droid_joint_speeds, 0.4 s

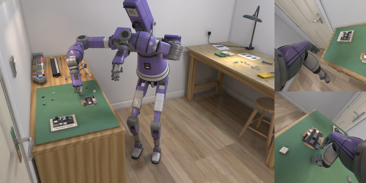R joints 94 87 -76 108 99 -44 -23, 466 -354 37, -1 0 -100, 80 60 -1, 12, tips 18 28 107, 18 66 108, 6 44 74, -10 40 66. L joints 132 16 -78 99 66 -98 79, 532 -39 250, 0 0 -100, -100 0 0, 96, tips 15 12 123, 21 -106 124, 4 -106 125, -13 -107 122. Torso joints 364. Base. Camera 1662 457 766, -84 -28 -46, -31 95 0

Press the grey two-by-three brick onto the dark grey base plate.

[-0.03, -0.17, 0.11, -0.58, 0.70, -0.62, -1.45, 0.88, 0.000, 0.000, 0.000, 0.000, 0.000, 0.000, 0.000, 0.000, 0.000, 0.000, 0.000, 0.000, 0.00, 0.00, 0.00, 0.00, 0.00, 0.00, 0.00, 0.00, 0.000, 0.000, 0.000, 0.000, 0.000, 0.000, 0.000, 0.000, 0.000, 0.000, 0.000, 0.000, 0.000, 0.000, 0.000, 0.000]
